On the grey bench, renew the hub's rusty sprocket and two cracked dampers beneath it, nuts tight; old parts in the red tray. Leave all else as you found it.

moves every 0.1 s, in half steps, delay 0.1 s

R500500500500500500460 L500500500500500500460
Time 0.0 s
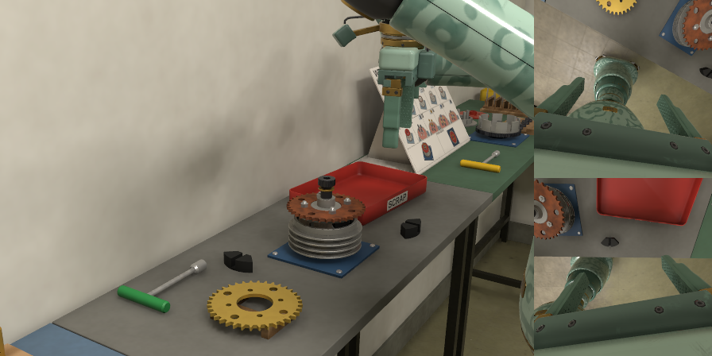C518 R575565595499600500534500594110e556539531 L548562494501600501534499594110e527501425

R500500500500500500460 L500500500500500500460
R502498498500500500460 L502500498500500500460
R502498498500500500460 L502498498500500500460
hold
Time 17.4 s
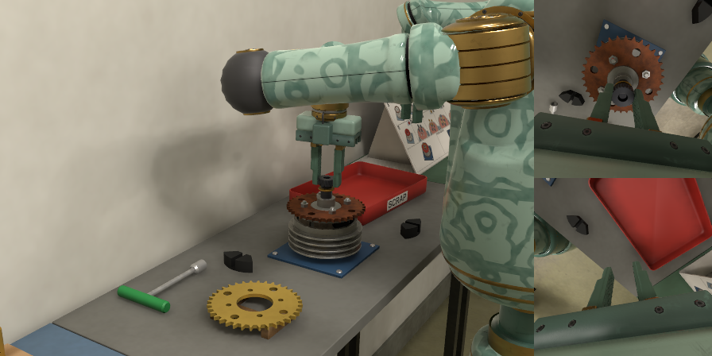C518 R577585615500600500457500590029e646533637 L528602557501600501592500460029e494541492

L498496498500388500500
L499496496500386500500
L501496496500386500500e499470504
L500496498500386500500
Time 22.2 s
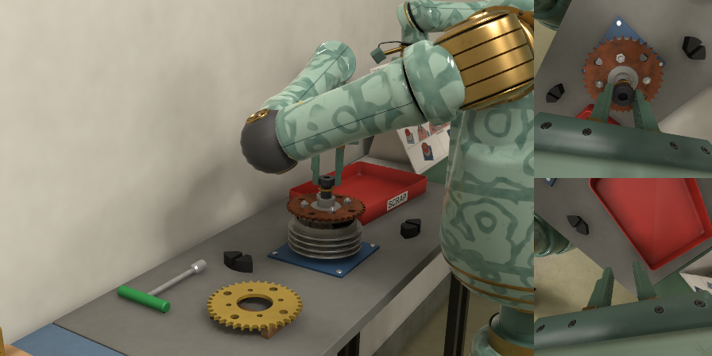C518 R577585615500600500457500590029e646532637 L528601557501600501400501501029e501563491

L500500498500380500500
L500500498500380500500
L500500498500380500500e488470500
L500500498500380502500
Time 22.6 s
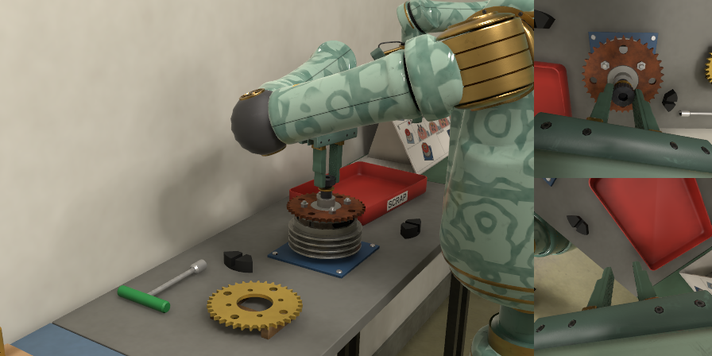C518 R577585615500600500457500590029e646533637 L528601557501600501428501431029e498556491

L500500498500380502500
L500498498500380500500e491470503
L498498498500382500500
L498498498500380500500
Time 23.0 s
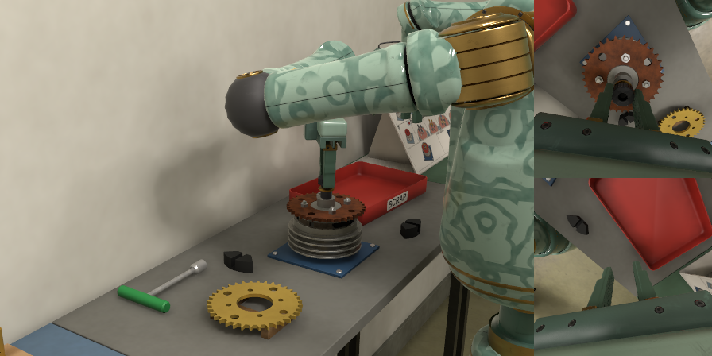C518 R577585615500600500457500590029e646533637 L528601557501600501518501402029e496549491

L498498498500380500500
L498498498500380500500e495472503
L498498498500380502500
L498498498500382502500
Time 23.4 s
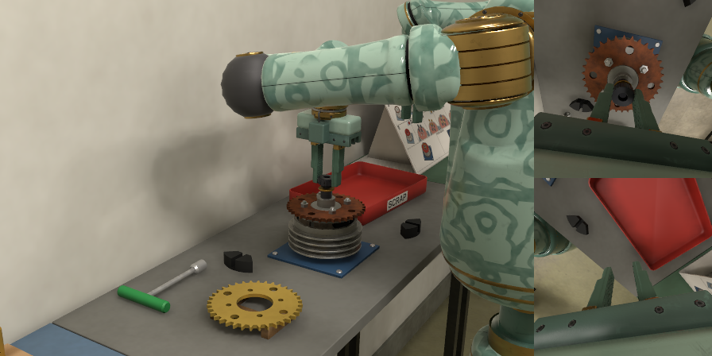C518 R577585615500600500457500590029e646533637 L528601557501600501587500451029e494543492

L498498498500382500500
L498498498500380500500e499470504
L498498498500380502500
L500498498500380502500
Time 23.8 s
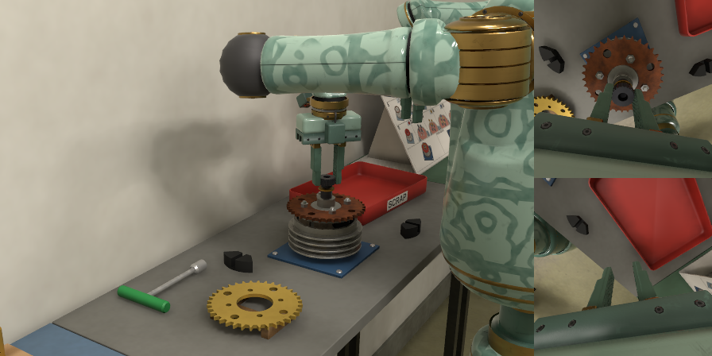C518 R577585615500600500457500590029e646533637 L528601557501600501593499536029e494536493

L500498498500380500500
L500498498500382500500e501470504
L500498498500388502500
L500498498500428502500
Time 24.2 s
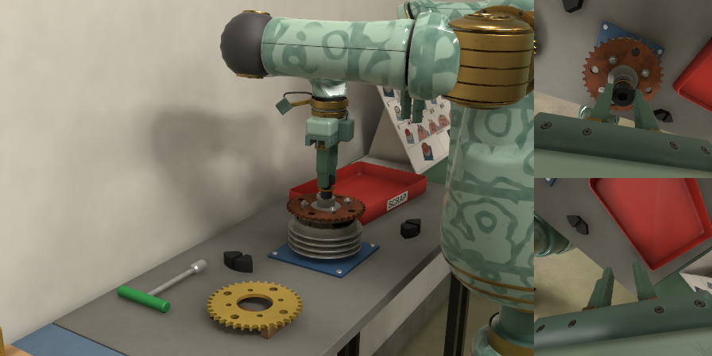C518 R577585615500600500457500590029e646532637 L528601557501600501533499594029e494529494

hold
L500498498500496500500
hold
L500498498500500500510
hold
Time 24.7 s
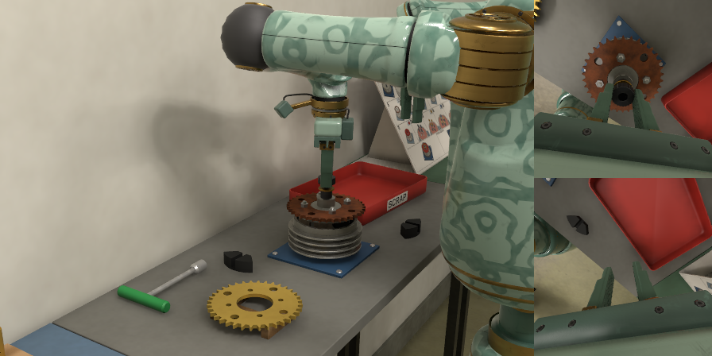C518 R577585615500600500457500590029e646532637 L528601557501600501512499599029e495526495

hold
hold
L500500500500508500500
L500500500500550500500
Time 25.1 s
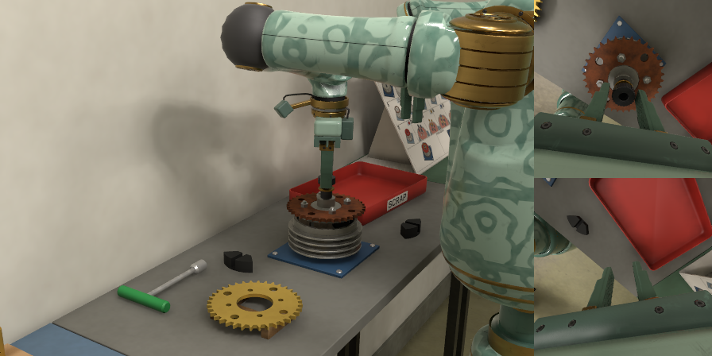C518 R577585615500600500457500590029e646532637 L528601557501600501512499599039e494526495

L500500498500594500500
L500500498500616500500
L500500500500618500500e499536496
L500500500500618502500
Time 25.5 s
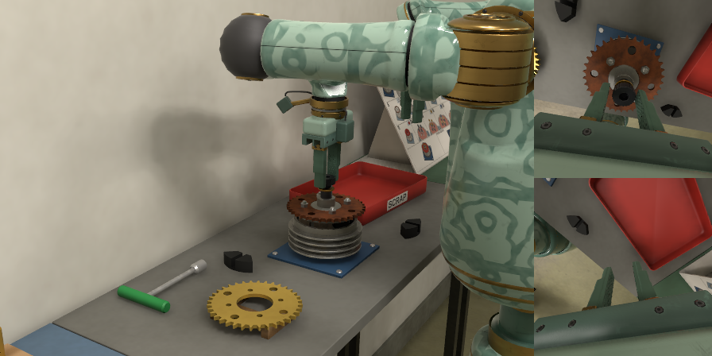C518 R577585615500600500457500590029e646532637 L528601557501600501564499577039e494531494

L500500500500620502500
L500498498500620500500
L500498498498620500500e503534496
L502500500500620500500
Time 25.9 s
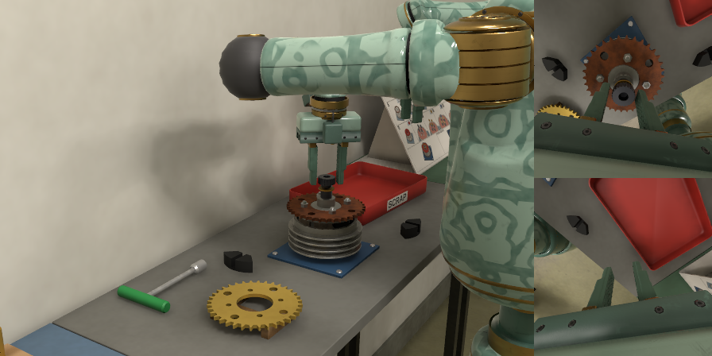C518 R577585615500600500457500590029e646533637 L528601557500600501599499512039e494537492

L502502500500618500500
L500500498500620500500
L500500498500620500500e507534497
L502500500500620500500
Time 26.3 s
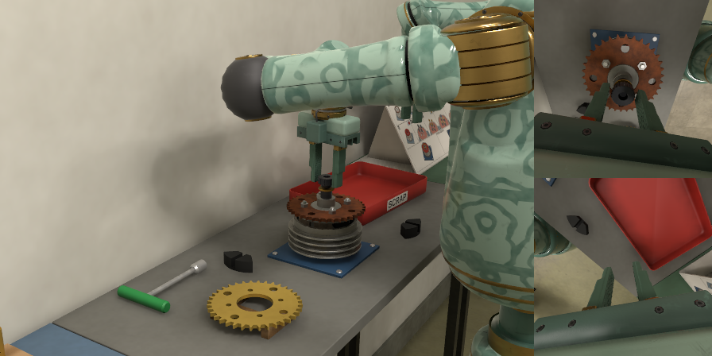C518 R577585615500600500457500590029e646533637 L528601557501600501565500424039e494544492

L502500500500618502500
L500498500500620502500e508532499
L500500500500620500500
L502500498500620500500
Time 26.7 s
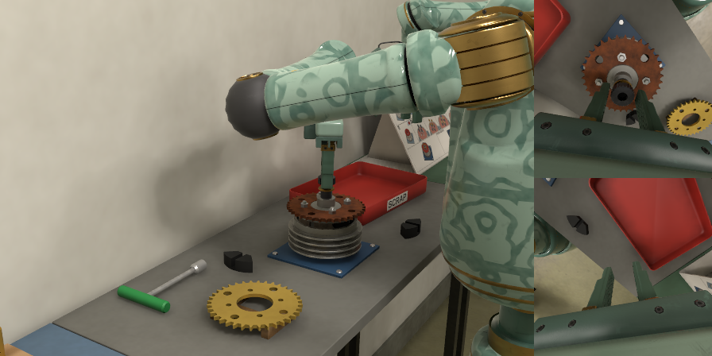C518 R577585615500600500457500590029e646533637 L528601557500600501483501402039e496551491

L500500498500618500500
L500500500500618500500e514534498
L500500500500620500500
L502500500500620500500
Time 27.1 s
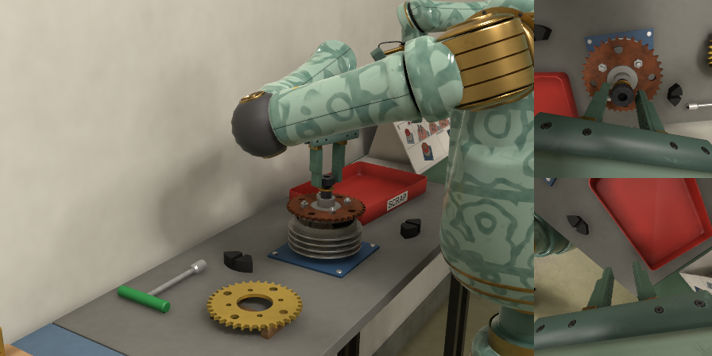C518 R577585615500600500457500590029e646533637 L528601557501600501413501450039e498558491

L502500498500620500500e518534501
L500500500500618500500
L500500500500612500485
L500498500500572500500
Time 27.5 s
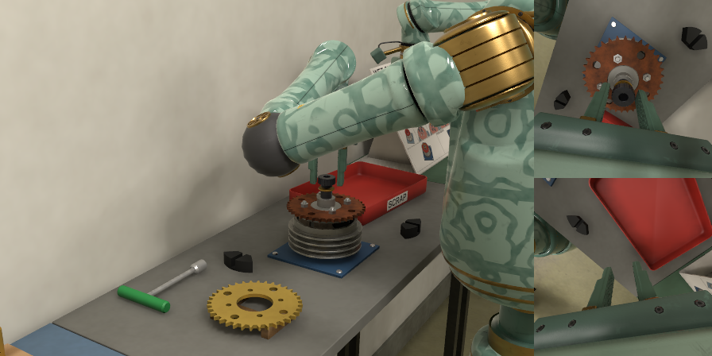C518 R577585615500600500457500590029e646532637 L528601557501600501406501535039e502565491

hold
hold
L502498498500492502500e502504500
L502498498500450500494
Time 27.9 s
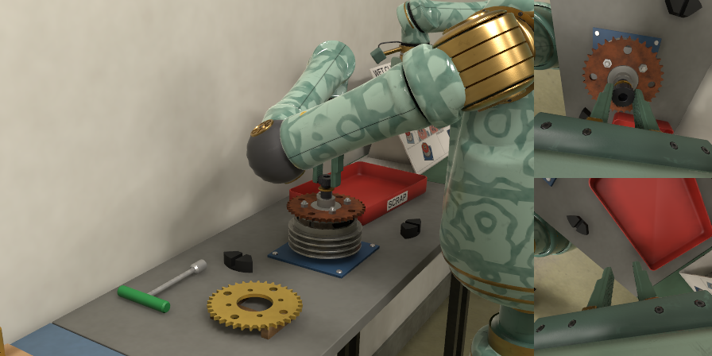C518 R577585615500600500457500590029e646533637 L528601557501600501422500562029e503567491

L502498498500406500500
L500498498500384500500e482468499
L500498498500380500500
L500498498500380502500
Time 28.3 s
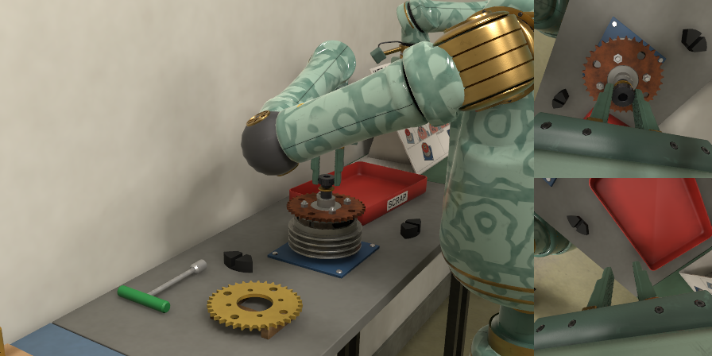C518 R577585615500600500457500590029e646533637 L528601557501600501401501511029e501563491

L500498498500380502500e486466502
L500498498500380500500
L500498498500380500500
L500498498500380502500
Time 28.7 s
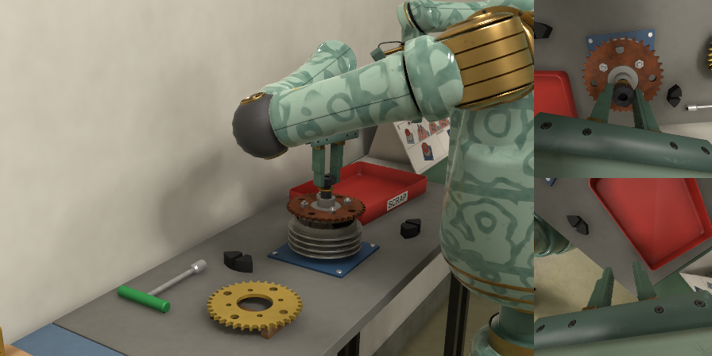C518 R577585615500600500457500590029e646532637 L528601557501600501428501431029e498556491

L498498498500380502500e489470502
L498498498500382500500
L498498498500382500500
L498498498500380502500
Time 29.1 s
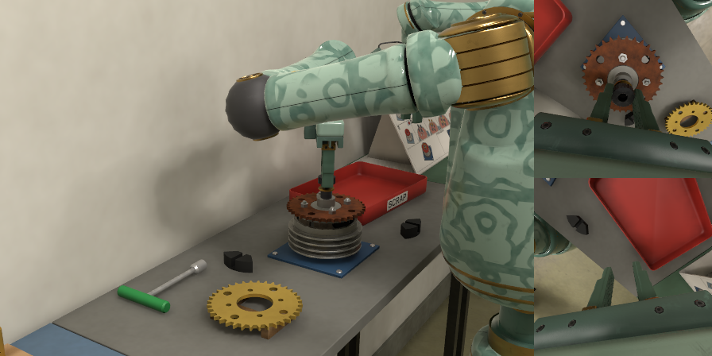C518 R577585615500600500457500590029e646533637 L528601557501600501507501400029e496549491

L498498498500380502500e495468503
L498498498500380500500
L498498498500380500500
L498498498500380502500
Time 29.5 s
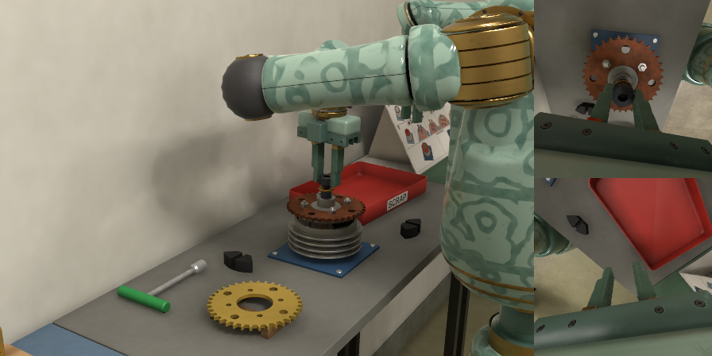C518 R577585615500600500457500590029e646532637 L528601557501600501581500441029e494542492

L498498498500382502500e497472504
L498498498500380500500
L498498498500380500500
L500498498500380502500
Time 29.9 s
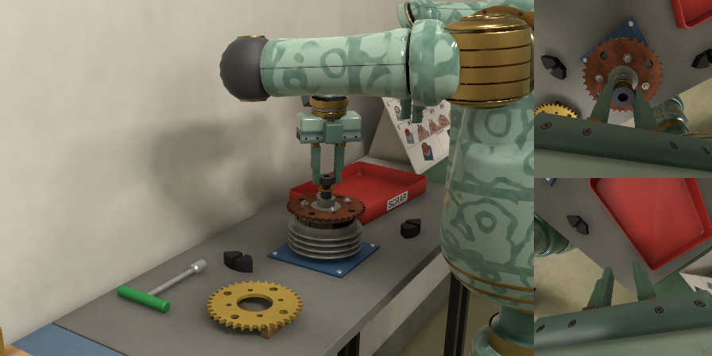C518 R577585615500600500457500590029e646533637 L528601557501600501597499525029e494536493

L500498498500380500500
L500498498500382500500
L500496498500390500500
L500498498500430500500
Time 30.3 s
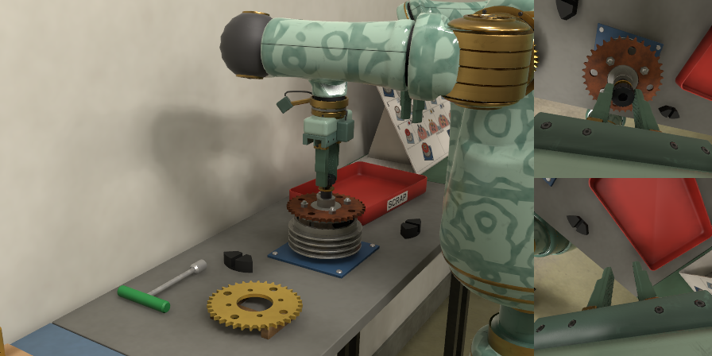C518 R577585615500600500457500590029e646532637 L528601557501600501543499590029e494528494

L500498498500474500500
hold
hold
L500498498500500500510
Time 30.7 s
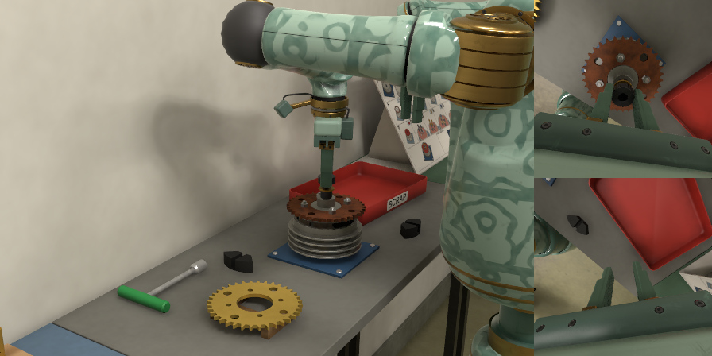C518 R577585615500600500457500590029e646532637 L528601557501600501512499599029e495525495

hold
hold
hold
L500498500500508500500e498508498
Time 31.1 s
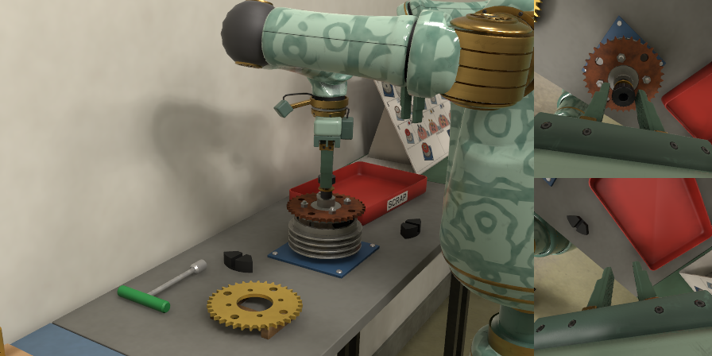C518 R577585615500600500457500590029e646532637 L528601557501600501512499599039e495525495

L500498500500548500500e498520498
L500500498500592502500
L500500498500616502500
L500500498500620500500
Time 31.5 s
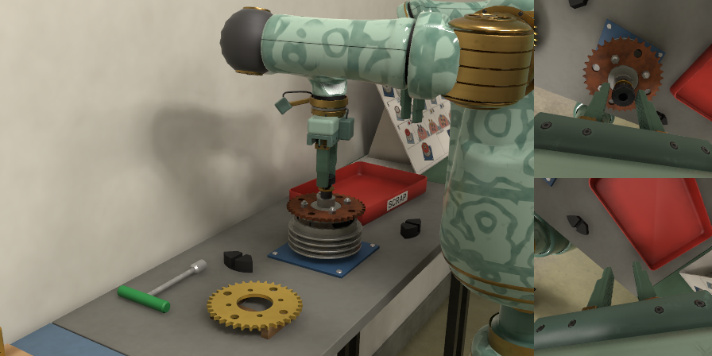C518 R577585615500600500457500590029e646532637 L528601557501600501545499589039e494528494

L500500500498618500500
L500500500498618500500e501538496
L502500500500620500500
L500500498500620500500
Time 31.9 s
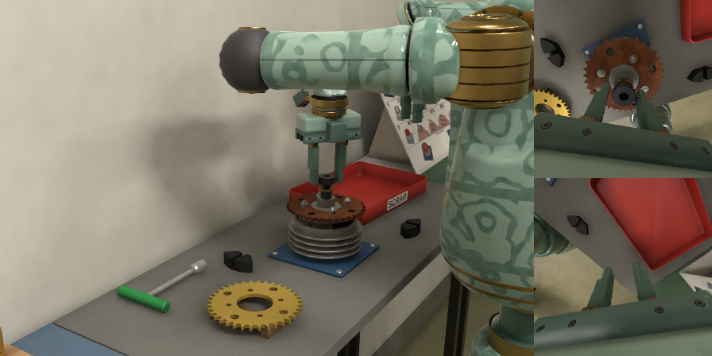C518 R577585615500600500457500590029e646532637 L528601557501600501594499533039e494535493

L500500500500618500500
L502500500500618500500
L502500500500620500500e505536497
L502500498500620500500
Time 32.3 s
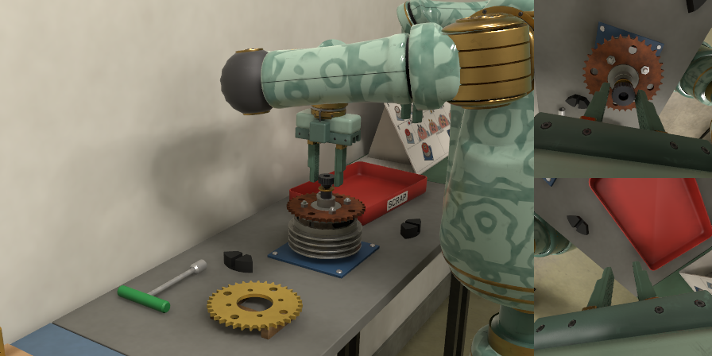C518 R577585615500600500457500590029e646532637 L528601557501600501580500440039e494542492

L500500498500620500500
L500498500500620500500
L500500500500620500500e511534498
L502500500500620500500
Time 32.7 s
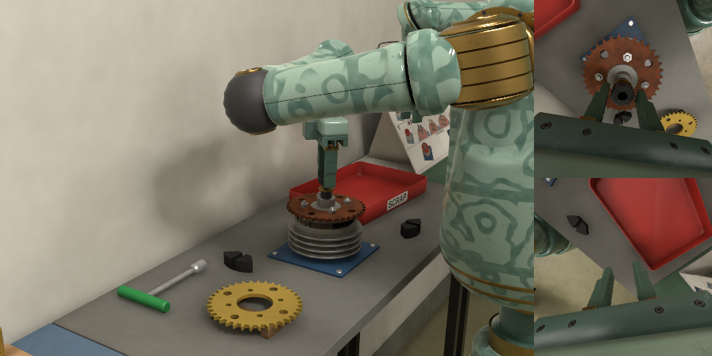C518 R577585615500600500457500590029e646533637 L528601557501600501504501400039e495549491

L502500498500618500500
L500500498500620500500e512534498
L500500500500620500500
L500500500500618500500
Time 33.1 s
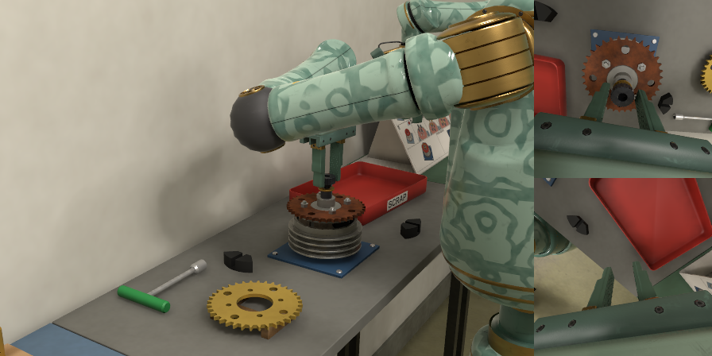C518 R577585615500600500457500590029e646532637 L528601557501600500426501433039e498556491

L500500500502618500500
L502500500502620500500e518538501
L502500498500620500500
L502500498500612500485
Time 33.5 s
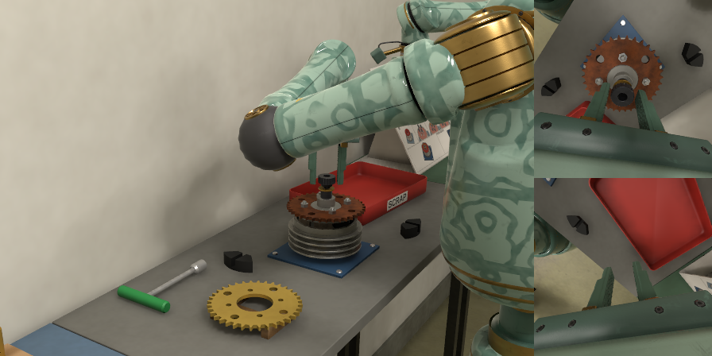C518 R577585615500600500457500590029e646532637 L528601557501600501401501514039e501563491

L500498500500570500500
L500500500500526500500
hold
L502500498500492500500
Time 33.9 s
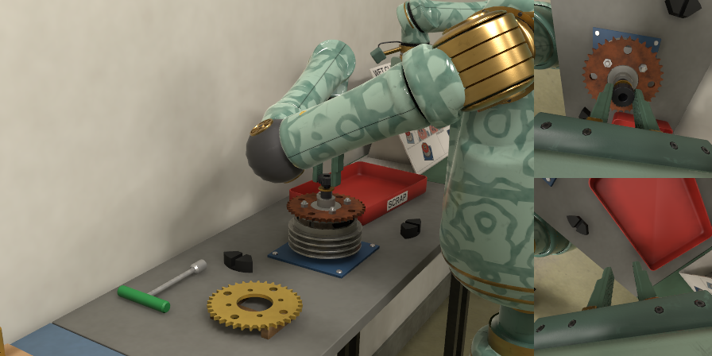C518 R577585615500600500457500590029e646533637 L528601557501600501422500562030e503566491

L502500498500450500494e496490501
L502498498500406500500
L500498498500384500500e484470499
L500498498500380500500
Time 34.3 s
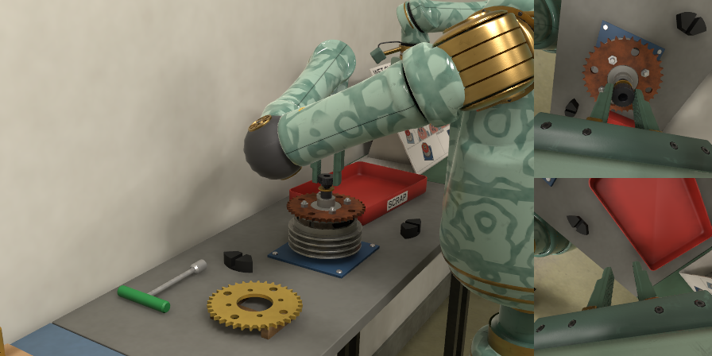C518 R577585615500600500457500590029e646532637 L528601557501600501405500532030e502564491

L500498498500380500500
L500498498500380500500e486466502
L500498498500380500500
L500498498500380500500
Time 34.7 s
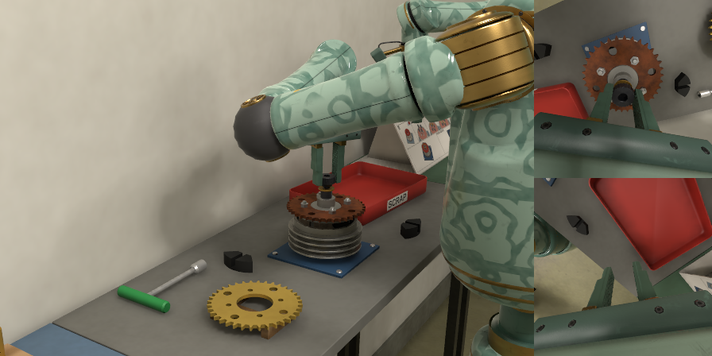C518 R577585615500600500457500590029e646532637 L528601557501600501415501448030e498557491

L500498498500380500500e489468502
L498498498500380500500
L498498498500382500500
L498498498500382500500
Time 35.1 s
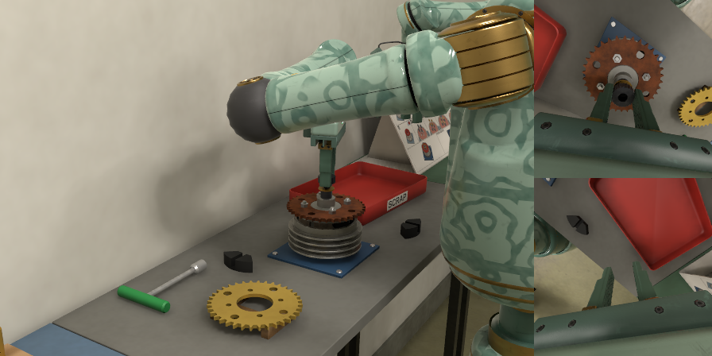C518 R577585615500600500457500590029e646532637 L528601557501600501485501401030e496550491

L498498498500380500500e493470505
L498498498500380502500
L498498498500380502500
L498498498500380500500
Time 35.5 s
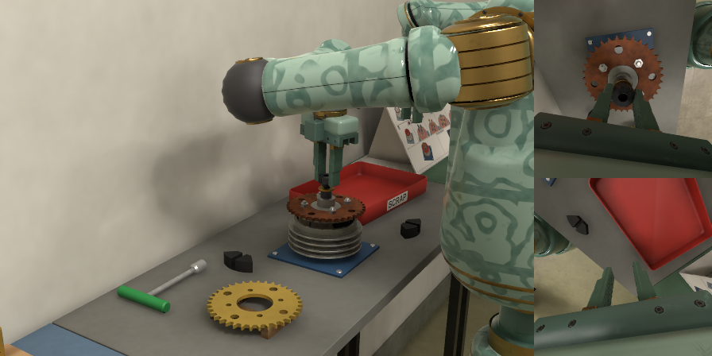C518 R577585615500600500457500590029e646533637 L528601557501600501558500419030e494544492

L498498498500380500500e497470504
L498498498500380500500
L498498498500382500500
L498498498500380500500
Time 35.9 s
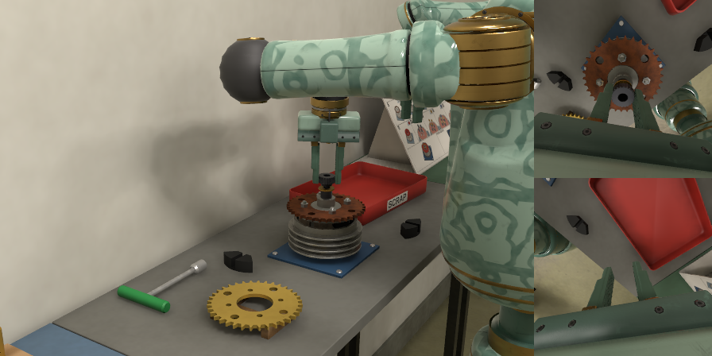C518 R577585615500600500457500590029e646533637 L528601557501600501600499493029e494537493

L500498498500380500500e503470509
L500498498500380500500
L500498498500382500500
L500498498500390500500
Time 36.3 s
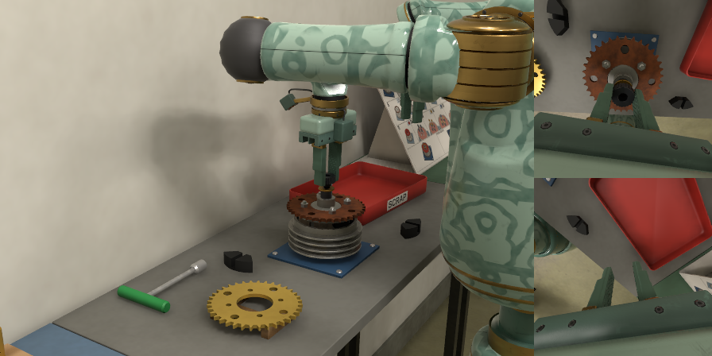C518 R577585615500600500457500590029e646533637 L528601557501600501561499579029e494530494

L500498498500430500500
L500498498500474500500
hold
hold
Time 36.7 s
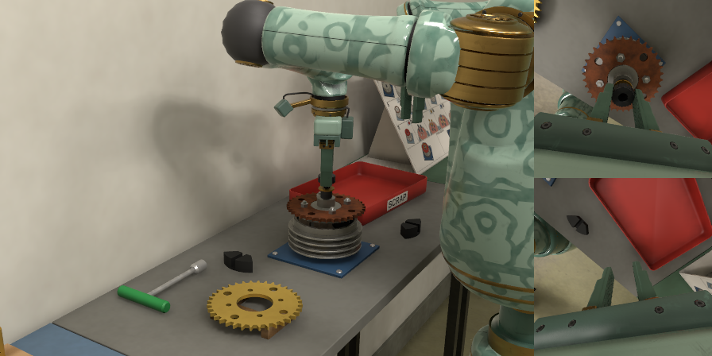C518 R577585615500600500457500590029e646533637 L528601557501600501513499599029e495525495

L500498498500500500510
hold
hold
hold
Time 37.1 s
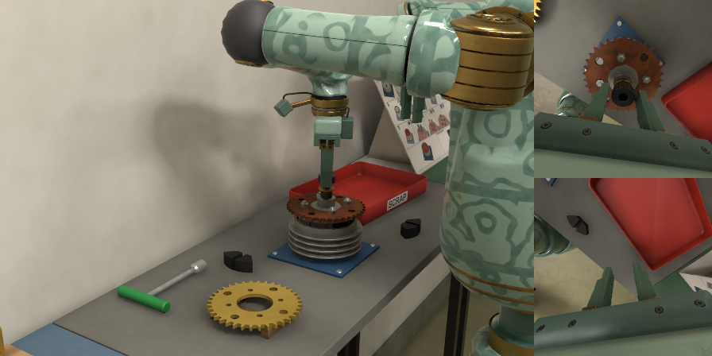C518 R577585615500600500457500590029e646533637 L528601557501600501512499599039e495525495

L500498500500508500500
L500498500500548500500
L500500498500592500500e497532495
L500500498500616500500
